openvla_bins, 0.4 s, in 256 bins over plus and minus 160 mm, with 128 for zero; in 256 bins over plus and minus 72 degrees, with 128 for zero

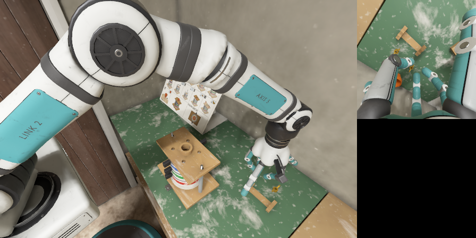R 282 174 579, 5 75 66, -44 -57 69, 27, tips 0 -22 146, 113 -36 129, 12 17 146, -13 18 146, -111 -36 131. Base. Camera 645, -6 -75 -66

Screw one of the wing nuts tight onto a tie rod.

182 167 148 129 140 139 45 128 128 128 128 128 128 128 128 128 128 128 128 127 128 127 128 128 128
